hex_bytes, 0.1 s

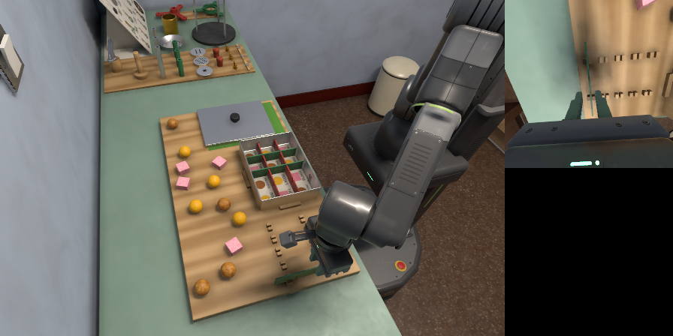R 165 667 285, 0 100 0, -28 0 96, 24. Base. Camera 749, 2 77 64, 100 -3 0

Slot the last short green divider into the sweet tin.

81180988C800800800C8E800800800
